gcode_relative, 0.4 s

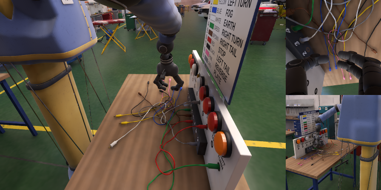R 629 -49 114, 9 24 -97, -94 34 -1, 22, tips 0 -23 159, 15 21 160, -15 21 160. Base. Camera 624 -799 538, -16 83 -53, 99 16 -6

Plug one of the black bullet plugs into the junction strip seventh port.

G91 G1 X-21.6 Y52.6 Z-17.1 A-0.8 B0.5 C31.7 S21.7
